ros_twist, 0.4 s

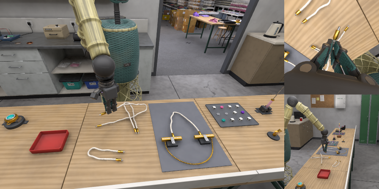R 629 -271 158, -1 0 -100, -99 -14 1, 7. Base. Camera 1123 -371 625, -69 39 -61, 47 88 2

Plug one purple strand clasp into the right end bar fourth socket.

twist: {linear: {x: 0.112, y: 0.034, z: 0.255}, angular: {x: 0.05, y: 0.01, z: 0.44}}
gripper: {position: 0.000}
cmd_vel: {linear: {x: 0.000, y: 0.000}, angular: {z: 0.000}}
